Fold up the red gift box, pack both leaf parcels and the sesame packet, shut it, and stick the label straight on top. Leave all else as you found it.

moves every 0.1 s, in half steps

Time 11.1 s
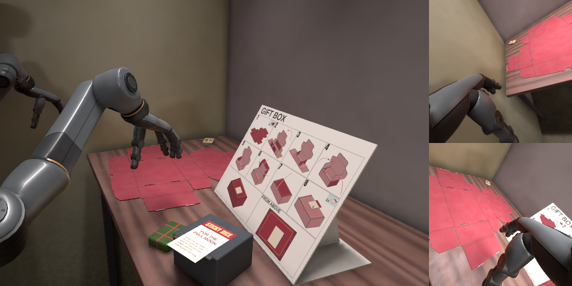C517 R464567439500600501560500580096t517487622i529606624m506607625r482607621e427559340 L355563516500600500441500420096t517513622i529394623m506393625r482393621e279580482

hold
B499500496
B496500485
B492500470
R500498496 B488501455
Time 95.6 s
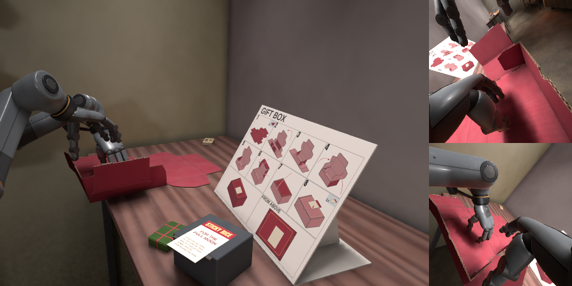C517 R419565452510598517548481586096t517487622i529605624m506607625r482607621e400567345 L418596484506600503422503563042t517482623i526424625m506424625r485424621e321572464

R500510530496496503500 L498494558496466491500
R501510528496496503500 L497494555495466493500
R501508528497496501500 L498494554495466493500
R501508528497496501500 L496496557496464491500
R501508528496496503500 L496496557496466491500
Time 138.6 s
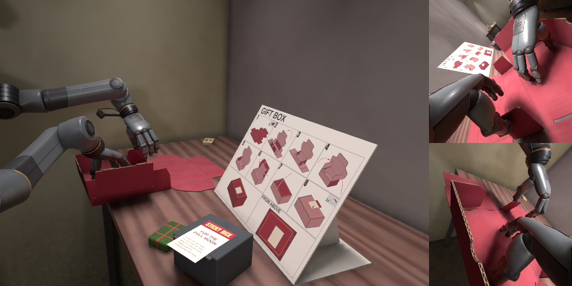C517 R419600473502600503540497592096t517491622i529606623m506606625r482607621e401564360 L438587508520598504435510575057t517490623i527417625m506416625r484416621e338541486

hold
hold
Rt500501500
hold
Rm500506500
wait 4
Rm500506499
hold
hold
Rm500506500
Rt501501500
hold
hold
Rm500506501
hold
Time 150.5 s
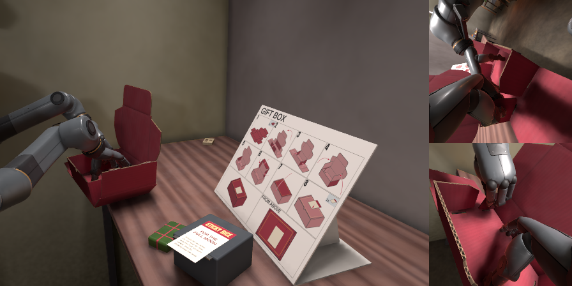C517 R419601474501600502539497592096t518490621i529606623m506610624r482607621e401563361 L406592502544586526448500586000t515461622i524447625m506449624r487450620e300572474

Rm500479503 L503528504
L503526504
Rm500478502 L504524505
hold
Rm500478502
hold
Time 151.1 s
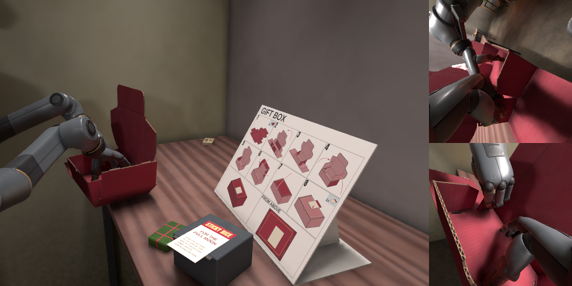C517 R419601474501600502539497592096t518490621i529606623m506607624r482607621e401563361 L406593501544586526448500586000t515461622i524447625m506449624r487450620e300572473

hold
Rm500480503
hold
Rt500502501
hold
Rr500502500
hold
Rt499501500
Rm500481502r500502499
hold
Rm500482502
hold
Rr500503499
Rm500482503
hold
hold
Rt499501500
Rm500483502
hold
hold
Rr500503498
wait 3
Rm500483502
Rr500504499
hold
Rm500484502
R506530494t499504502i500496501m500486501r500501500
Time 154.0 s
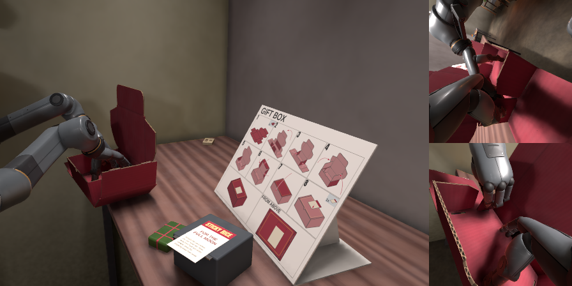C517 R419600474502600503539497592096t517491622i529606623m506607625r482607621e401563361 L406593501544586526448500586000t515461622i524447625m506449624r487450620e300572473

R507498492493498505500t499515502i499489501m500490500r501493500
R507452492495492504500t499518502i498484501m500487500r501487500
R505408498502488501500t500514500i499487500m500490499
R503392499504488497500t500509500i499488500m500489500r501488500
R512404479504490497500t500509500i499487500m500488500r501487500
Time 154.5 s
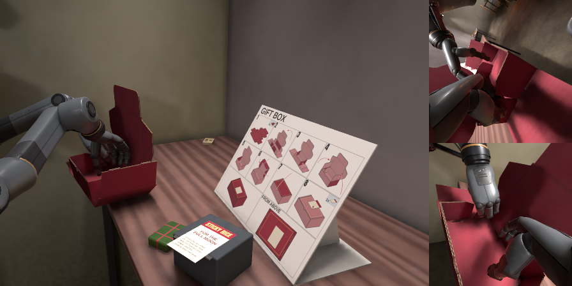C517 R420584472501600504533496594064t517509624i527589624m506591624r483593621e405559360 L407594502544586526448500586000t516461622i524447625m506449624r487450620e300572473

R527420451504492497500t500511500i499487500m500488500r501488500
R540436428504496500500i499489500m500488500r501488500
R546444418504498500500t500502500i500495500m500493500r501489500e524488431
R549458415502498501500t500501500i500496500m500495500r500495500
R554470415500496500500i500499500m500499500r500495500
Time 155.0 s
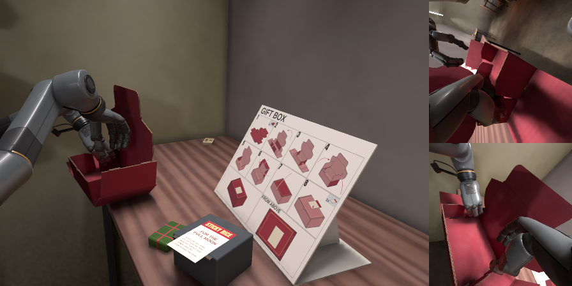C517 R430566454503600508529491595041t517518624i526574625m506576625r485576621e412556345 L407594502544586526448500586000t516461622i524447625m506449624r487450620e300572473

R560484412t501517496i499490498m500495498
R563496411500498500500t500502500i500499500m500498500
R565502412502496501500t501510498i500495499m500496499
R564506417t500493501i500505501m500500501 L501516503
R552528431503498499500
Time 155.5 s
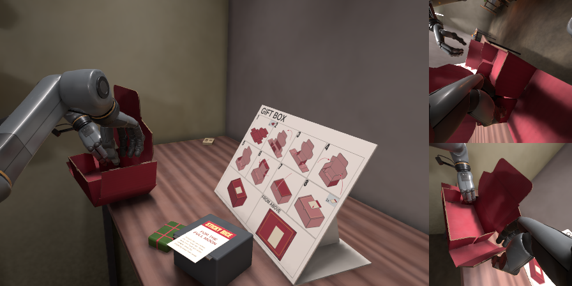C517 R446564429502599510526490596027t517527622i526569624m506572624r485573621e411554324 L407594502544586526448500586000t516461622i524447625m506449624r487450620e300572473

R535558449508498498500
R515584474511498497500m500501500
R497600496514500496500
R484574516514490496500
R478526531511476497500
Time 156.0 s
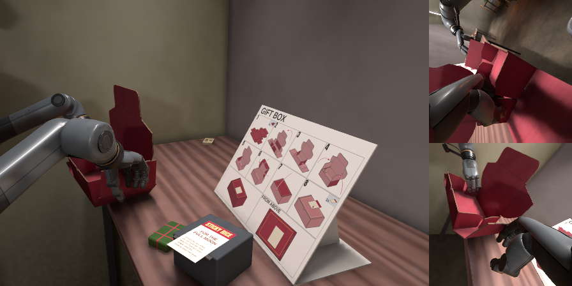C517 R449583423505598521521479595036t517520623i526573625m506573624r485573621e401561315 L407594502544586526448500586000t515461622i524447625m506449624r487450620e300572473

R478494540507468499500
R476486544504464500500 Lt503477491
R475484545503462502500
R477484545503462502500
R477488545503464502500
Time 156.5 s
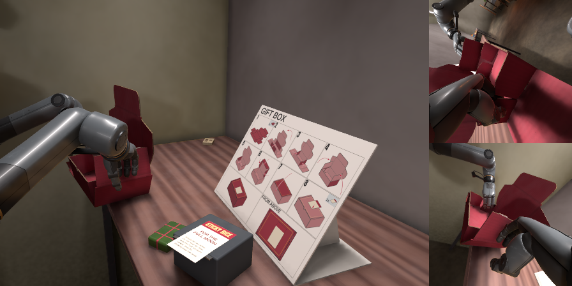C517 R442580435497596526489474596036t517520623i526573625m506573624r485573621e407558323 L406594502544586526448500586000t515461622i524447625m506449624r487450620e300572473

R477494546502464501500
R478504547502464501500
R478512547502464501500
R479520546502464501500
R479522546500466500500i500503501
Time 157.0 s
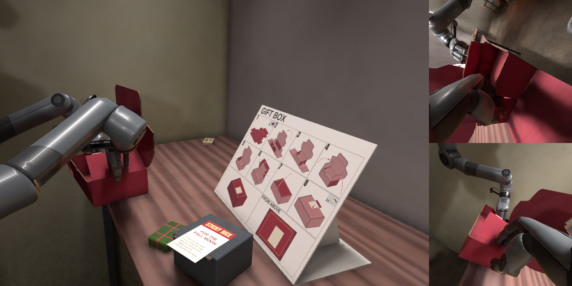C517 R435580446488596525458472586034t517520623i526569624m506573624r485573621e413555338 L407594502544586526448500586000t515461622i524447625m506448624r487450621e300572473

R483524539491470495500
R490530526482476488500i501507501
R496538516473486483500i501506501
R498542512470494479500
R501550507470498479500i500499500m500501501
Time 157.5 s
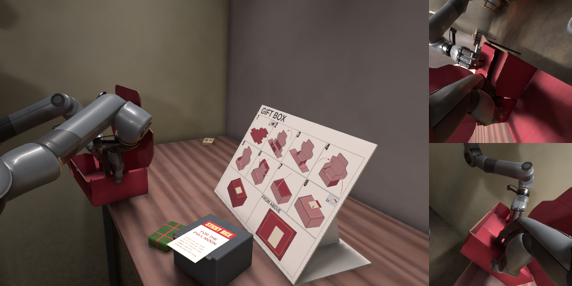C517 R432586452493599510440488579037t517520623i526575625m506573624r485573621e416549352 L406594502544586526448500586000t515461622i524447625m506448624r487450621e300572473

R503560504474500481500m500500501
R504548500483502486500
R504522500i500498500
Rm500498501
Ri500497500
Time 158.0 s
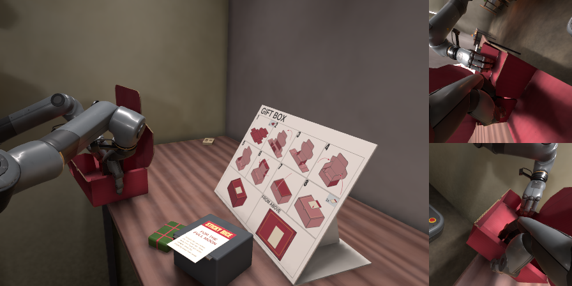C517 R432595452505600495439507579038t517520623i526575625m506574625r485573621e415549355 L406594502544586526448500586000t515461622i524447625m506448624r487450621e300572473

hold
Rm500498500
R505506498 L503516504
Rm500499499 L503514504t505477490
L504512505
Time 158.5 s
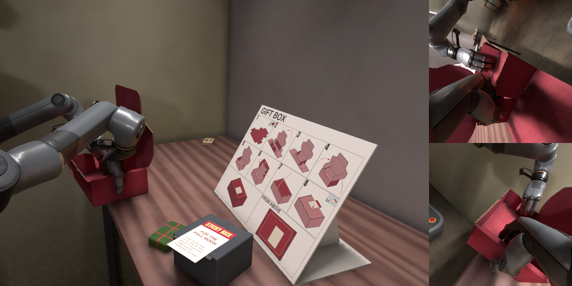C517 R432595452505600495439507579037t517520623i526574625m506573625r485573621e415549355 L406594502544586526448500586000t515461622i524447625m506448624r487450621e300572474

Ri500498499
hold
hold
R506504497497502501500i500499500r500499500
R509506496497502498500t500504500i500501500r500495500
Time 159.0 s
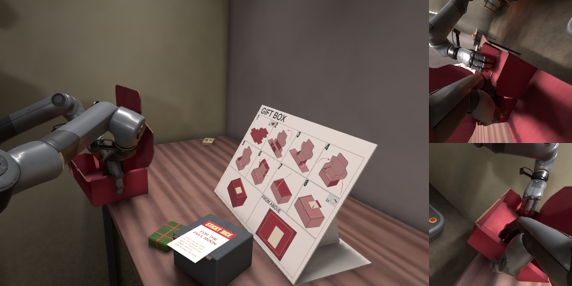C517 R432596452505600494440507579037t517520623i526574624m506573624r485573621e415549355 L407594502544586526448500586000t516461622i524447625m506448624r487450621e300572474

R509506496497502498500
R510506494497502498500m500499500r500495500
R510506494497502498500t500503500i500501500m500499500r500501500
R510506494497504498500t500503500m500499500
R510506494m500499500 L503514502
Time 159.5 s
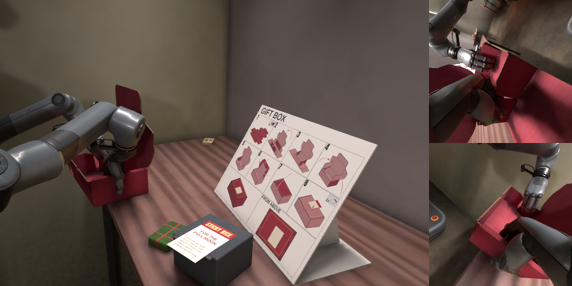C517 R433596451506599492441510580033t517525623i526575624m506575625r485573621e416548355 L407594502544586526448500586000t516461622i524447625m506448624r487450621e300572474

Rt500503500i500501500m500499500r500499500
Rt500503500m500499500r500499500
Rm500499500
Rm500499500
R509506496t500502501m500499500
R509506496503502504500
R509504496508502507500t500502500m500499500
